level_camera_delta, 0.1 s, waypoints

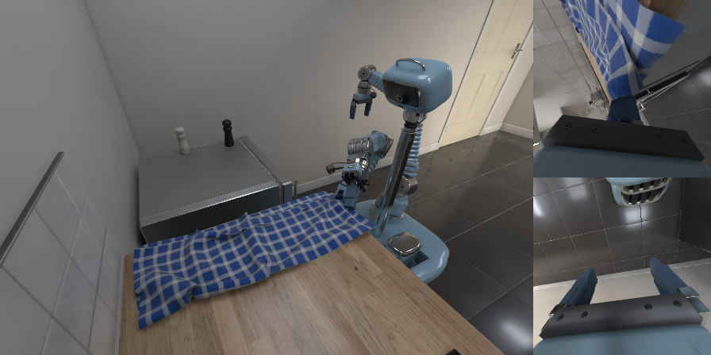R 506 474 1328, 0 100 0, -91 0 -41, 94. L 235 480 563, -34 43 -84, 53 82 21, 2. Camera 1405, -2 55 83, 100 4 0

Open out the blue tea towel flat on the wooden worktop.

R500500500500500500500 L501500500501500499503
